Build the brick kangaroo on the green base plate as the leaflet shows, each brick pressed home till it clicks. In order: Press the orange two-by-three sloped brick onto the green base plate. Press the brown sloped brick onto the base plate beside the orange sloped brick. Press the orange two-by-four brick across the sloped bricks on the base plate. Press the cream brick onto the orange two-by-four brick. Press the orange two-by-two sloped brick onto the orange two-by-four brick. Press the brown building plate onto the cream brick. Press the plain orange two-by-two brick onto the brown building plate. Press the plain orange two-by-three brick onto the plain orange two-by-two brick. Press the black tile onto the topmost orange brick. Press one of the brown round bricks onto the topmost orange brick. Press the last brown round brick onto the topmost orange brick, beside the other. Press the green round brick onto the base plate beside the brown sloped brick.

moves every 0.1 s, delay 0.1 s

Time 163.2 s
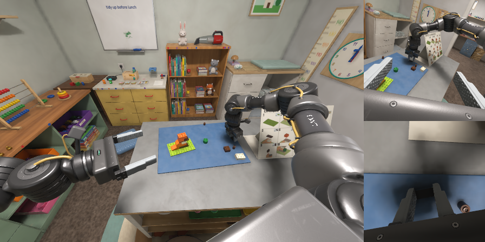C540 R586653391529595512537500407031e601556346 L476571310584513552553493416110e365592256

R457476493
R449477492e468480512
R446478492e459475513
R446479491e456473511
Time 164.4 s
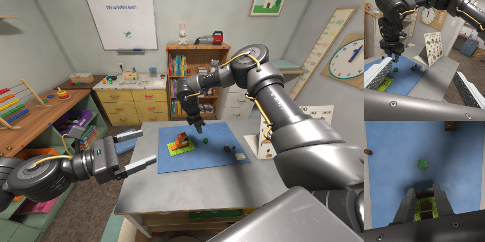C540 R523625380529595511534500406031e554530352 L476571310584513552553493416110e365592256

R455500494e457495491
R468504495
R482505497
R493504499
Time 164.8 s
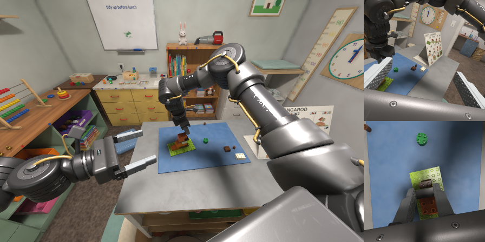C540 R507625378530595511534500406031e536529349 L476571310584513552553493416110e366592256

R499504500
R500504500
R500504500
R500502500
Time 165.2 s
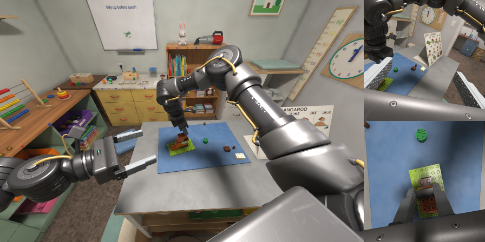C540 R506626377529595511534500406031e534531349 L476571310584513552553493416110e365592256

hold
hold
R500502500
R499503500
R499504499
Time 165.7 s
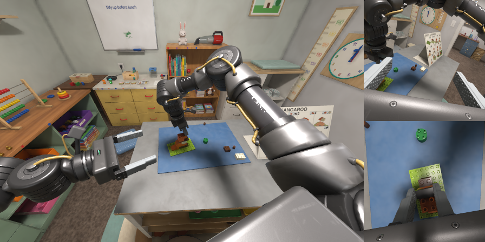C540 R506626377529595511534500406031e534531349 L476571310584513552553493416110e365592256

R500504499
R500505500
R500505500
R500506500
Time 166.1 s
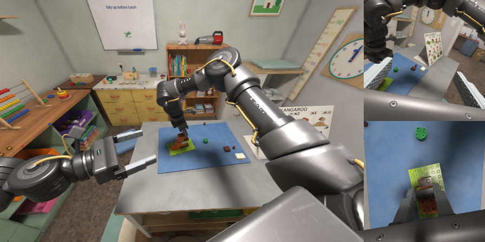C540 R505628377529595511534500406031e534532349 L476571310584513552553493416110e365592256

R500506500
R500508500
R499508500
R499507500500500501500
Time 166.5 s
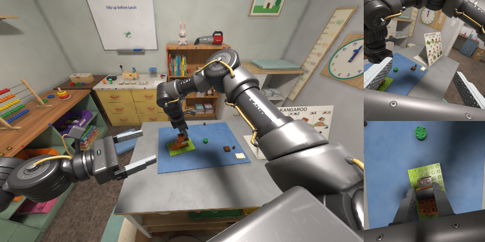C540 R505629378529595511534500406031e533533349 L476571310584513552553493416110e365592256

hold
hold
R500504500 L495502506499500502460
R501502500499500500510 L489504511497500506460
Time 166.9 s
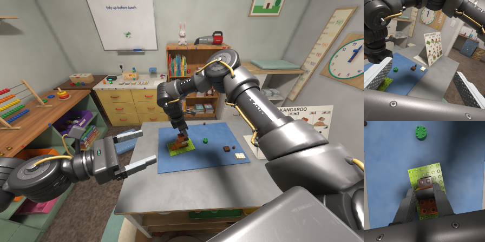C540 R505629378529595511534501406031e534533350 L476571310584513552553493416110e365592256

R501501500499500500508 L480507520495501511460
R501500500500500500500 L472511526494501514460
R502493501 L466514530493500517468
R504487505501499498500 L465517530492500518500
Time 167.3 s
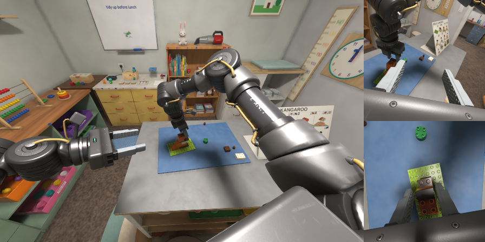C540 R506628377529595510534500406039e534533349 L467574318581530550553496416060e362582256

R511487514502496495500 L465517530492500518500
R519493524504492491487 L469516528493500516500
R526502533505490488500 L477512521495500512500
R530511539506489486500e487509498 L485508513497500508500
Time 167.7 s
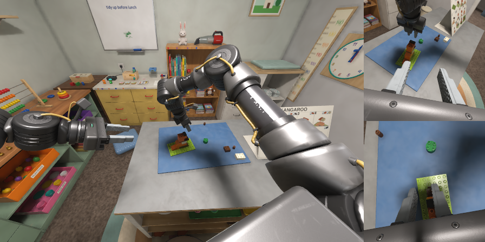C540 R511624385536592517541500409026e533530348 L453580330572553545554499416050e361570260

R532518540508488486500e487515500 L493504505
R531521540509488486500
R531523541509487486500
R530523541510487487500
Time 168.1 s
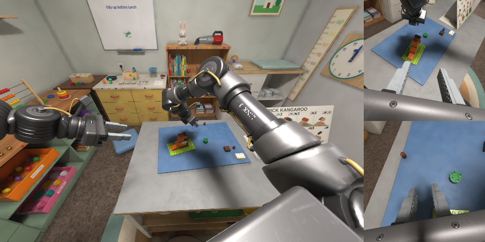C540 R524631401549581533555500417026e528537349 L451581332569557544554500416050e362566262

R531524542510487488500
R531524542511488488500 L501501500499500500500
R529522540511489489500 L500501500
R526520536511489490500 L500501500
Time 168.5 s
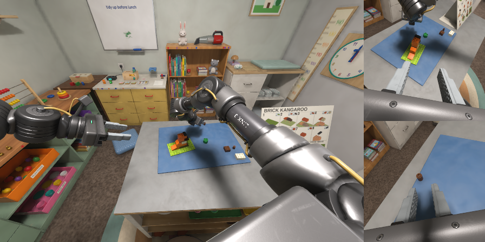C540 R536640418555566552569500428026e530552351 L451581332569557544554500416050e362566262

R519515526508491493500e516525504
R512510516506494495500e511516502
R505505508e506507501
hold
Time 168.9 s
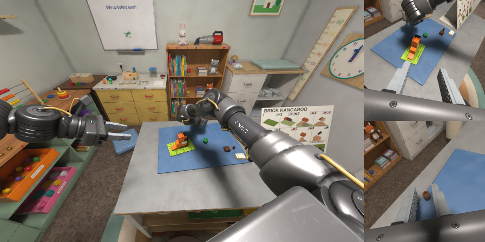C540 R543645428554555564576500435026e534565352 L451581332569557544554499416050e362566262

hold
R500501500
hold
hold
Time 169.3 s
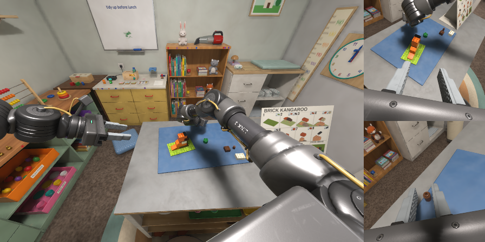C540 R543645428554554564576500435026e535565352 L451581332569557544554499416050e362566262

hold
L500502500
hold
L501502500
hold
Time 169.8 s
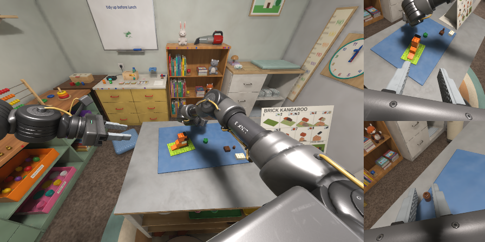C540 R543645428554554564576500435026e535565352 L451581332569557544554499416050e362566262

hold
hold
R501505501
R502509503
R503515504e506515500
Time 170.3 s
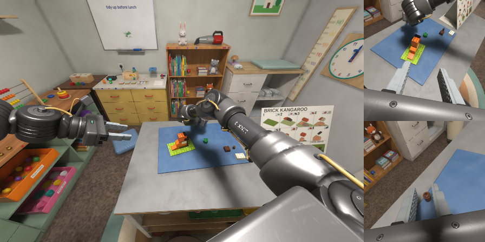C540 R543645428554554564576500435026e535566352 L451581332569557544554499416050e362566262

R503518505
R504516503
R501510501 L500501500
R500505500
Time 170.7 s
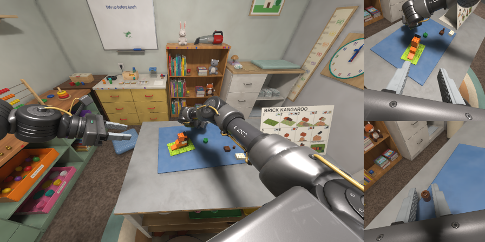C540 R544651430554555564576500435026e536573351 L451581332569557544554499416050e362566262

hold
hold
R500501500500500500481
hold
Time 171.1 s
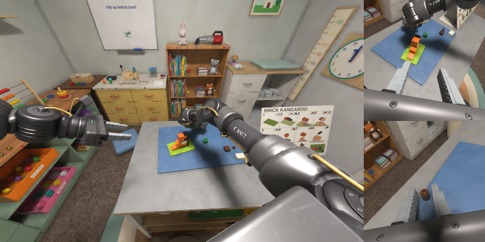C540 R544652430554555564576500435026e536574351 L451581332569557544554499416050e362566262

hold
hold
R500500500e506495501
R497491497500498500500e512488505
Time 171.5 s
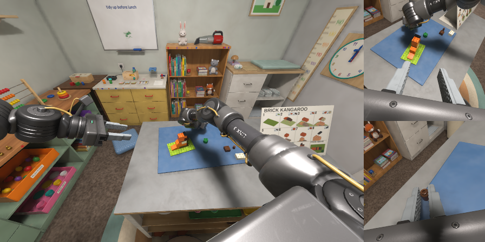C540 R544652430554554564576500435015e536574351 L451581332569557544554499416050e362566262

R494481493500497500500e518477507
R485472484500493500500e525469509
R476468474500489500500e524466507
R468467468500485500500e515460505
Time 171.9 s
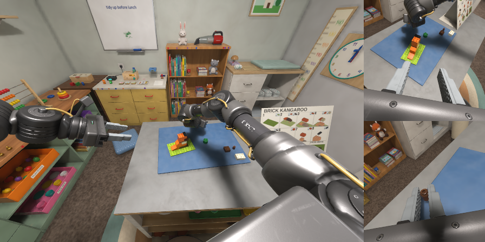C540 R540644425549555568581500441015e542567354 L451582332569557544554499416050e362566262

R465467465500484500500e505460502
R465469463500484500500e496461499
R465469462500484500500e484453494
R465470462499485499500e474448489
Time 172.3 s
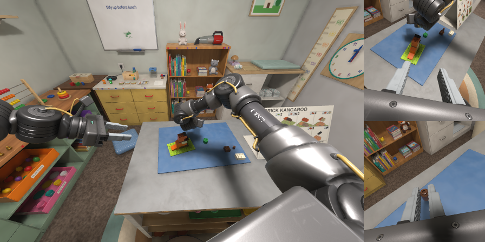C540 R526630411532554578592501462015e546552355 L451581332569557544554499416050e362566262

R465471462499485499500e468447484
R465477461500484499500e469458483
R465485460500483499500e467465481
R465496461500484500500e465479482
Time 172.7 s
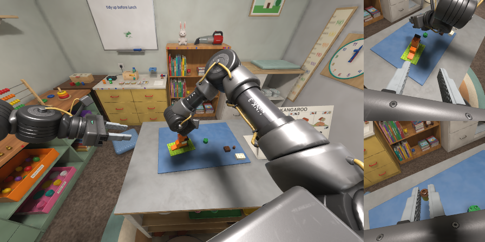C540 R512619395513554583599500484015e535533350 L451581332569557544554499416050e362566262

R465504461500484500500e461487481
R470510467500487500500e462494481
R477512475500490499500e469499485
R487509486499494500500e485501492
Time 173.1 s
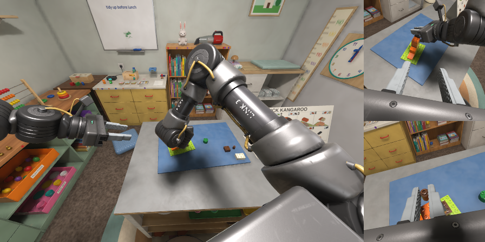C540 R498620380496554584600500505015e519528342 L451581332569557544554499416050e362566262

R495506494499497500500e497499498
R499505499
R500505500
hold
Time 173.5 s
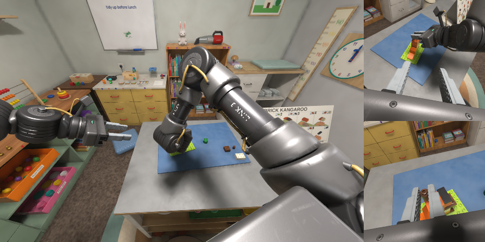C540 R496622377493555583600500509015e514530340 L451581332569557544554499416050e362566262

hold
hold
hold
R501502500
R501504500
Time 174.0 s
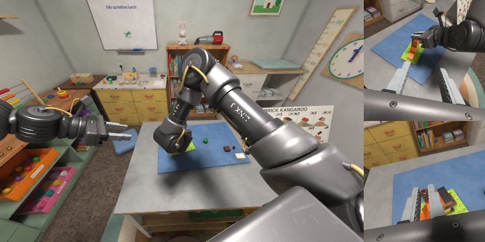C540 R496622377493555583600500509015e514530340 L451581332569557544554499416050e362566262

R501505500
R500505500
R500505500
R500505500
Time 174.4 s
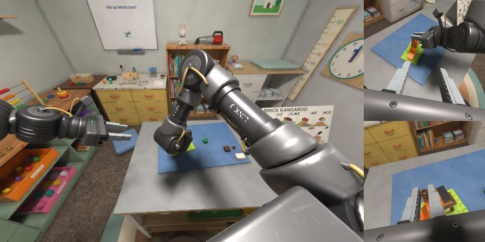C540 R496624377493555583600500509015e514531340 L451581332569557544554499416050e362566262

R500505500
R500506500
R500507500
R500506500499500500500
